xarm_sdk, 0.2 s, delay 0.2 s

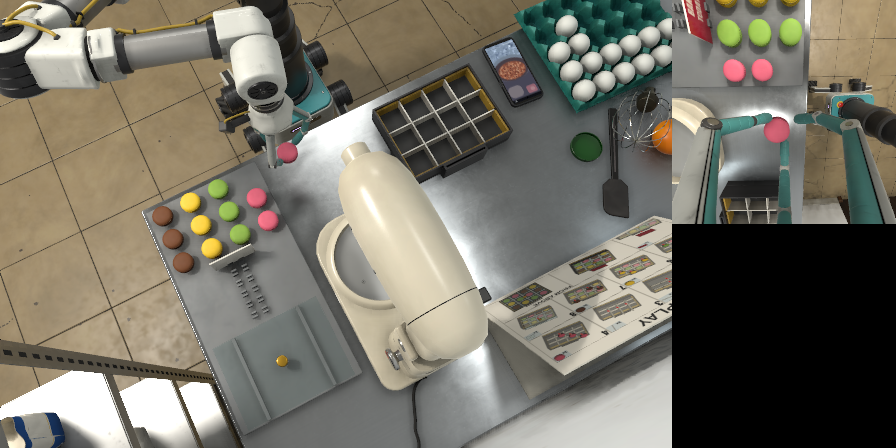R 477 -172 103, 0 -1 -100, -84 54 0, 41, tips 0 -27 199, 20 12 198, -26 16 200. Base. Camera 966 -275 1189, -26 11 -96, 48 87 -3
arm.set_servo_cartesian([476.7, -172.1, 102.8, -179.9, -0.4, -122.6])
arm.set_gripper_position(201)
arm.move_thumb(0.0, -27.3, 199.1)
arm.move_index(20.4, 12.1, 198.1)
arm.move_middle(-25.7, 16.1, 199.5)
base.move(0.0, 0.0, 0.0)

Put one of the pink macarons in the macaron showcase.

arm.set_servo_cartesian([513.7, -61.0, 104.5, -180.1, 0.0, -117.9])
arm.set_gripper_position(129)
arm.move_thumb(0.0, -23.5, 198.4)
arm.move_index(20.1, 12.0, 198.0)
arm.move_middle(-21.7, 11.6, 198.5)
base.move(0.1, 0.0, 0.0)
